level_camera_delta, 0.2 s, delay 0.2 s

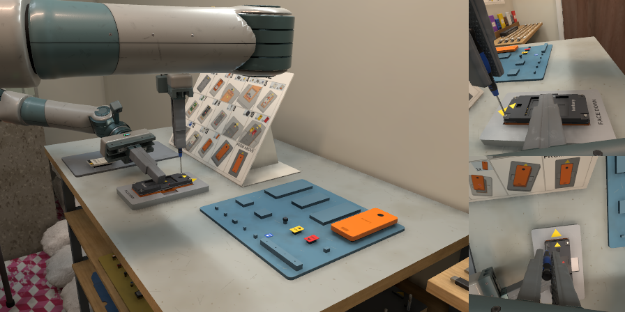R -130 292 941, 1 100 0, 31 -1 -95, 13. L -175 363 892, 65 34 -68, -73 0 -69, 0. Base. Camera 402, 0 33 94, 100 0 0

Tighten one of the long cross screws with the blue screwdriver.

R500502501501619501487 L500503500501500501500
